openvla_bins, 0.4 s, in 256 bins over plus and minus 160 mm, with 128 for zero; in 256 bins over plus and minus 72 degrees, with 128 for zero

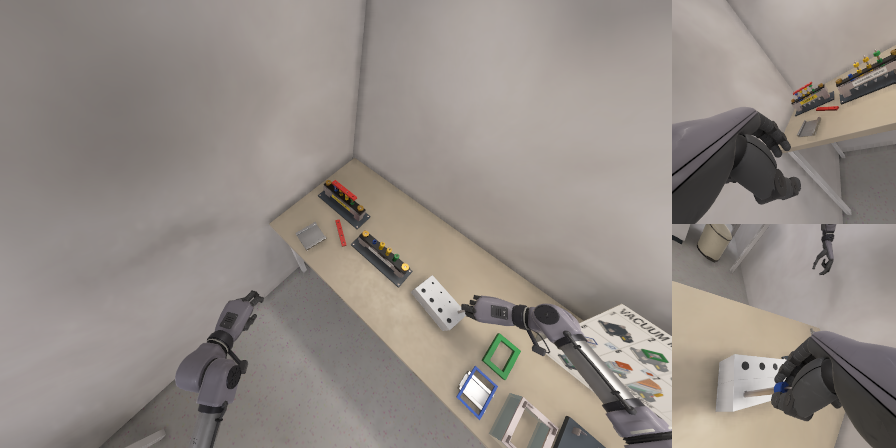R 462 292 760, 4 17 98, -99 -9 5, 12, tips 15 32 124, 21 58 126, 5 60 125, -12 41 57, -27 39 53. L -256 270 717, 9 15 98, -24 96 -13, 38, tips 15 -20 125, 23 -73 125, 5 -73 125, -11 -40 66, -27 -37 59. Base. Head 0 62. Camera 968, 0 -47 -88

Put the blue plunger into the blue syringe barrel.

127 121 116 128 128 128 0 128 128 128 128 128 128 128 128 128 128 129 127 128 129 126 128 128 128 128 128 128 100 128 128 128 128 128 128 128 128 128 128 128 128 128 128 128 128 128 128 128 128
